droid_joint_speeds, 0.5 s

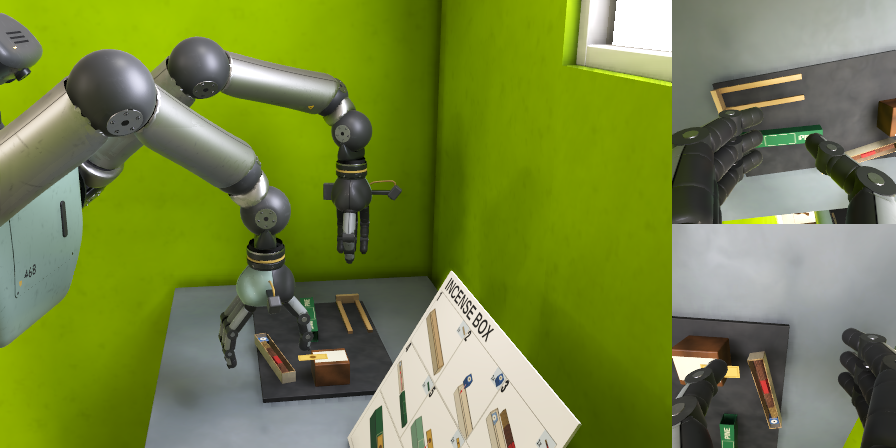R joints 130 2 -125 102 -44 33 -11, 472 41 100, -3 7 -100, -92 -40 0, 107, tips 0 -64 145, 23 61 147, 0 61 147, -23 60 147. L joints 131 -16 129 87 66 40 -67, 583 342 171, 0 0 -100, 0 -100 0, 39, tips 0 29 145, 23 -28 147, 0 -28 147, -23 -28 147. Torso joints 592. Base. Camera 705 -1079 637, -10 95 -28, 99 11 0

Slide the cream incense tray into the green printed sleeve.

[-0.02, -0.17, 0.04, -0.16, -0.04, 0.06, 0.00, 0.40, 0.000, 0.019, 0.000, 0.000, -0.034, 0.000, 0.000, -0.033, 0.000, 0.000, -0.036, 0.000, 0.00, 0.00, 0.00, 0.00, 0.00, 0.00, 0.00, 0.69, 0.000, 0.000, 0.000, 0.000, 0.000, 0.000, 0.000, 0.000, 0.000, 0.000, 0.000, 0.000, 0.000, 0.000, 0.000, 0.000]
